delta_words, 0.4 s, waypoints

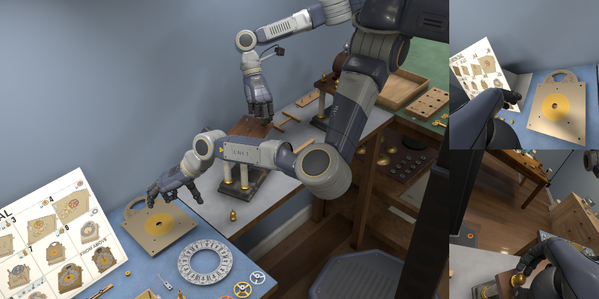R 67 851 1187, 0 100 -1, 27 -1 -96, 20, tips 15 29 125, 24 65 125, 6 64 125, -10 40 66, -21 39 59. L -188 896 887, 0 100 0, 99 0 -12, 96, tips 13 16 122, 22 -115 120, 4 -116 123, -14 -114 119, -21 -38 54. Base. Camera 1889, -4 63 77, 100 7 0

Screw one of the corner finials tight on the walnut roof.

R right 2 up 2 away 2 cw 12 close 20t501512497i500494499m500495498r500500498l500500498 L right 0 tipaway 1t500500500i500498499m500499500r500500500l500501501 B500499500
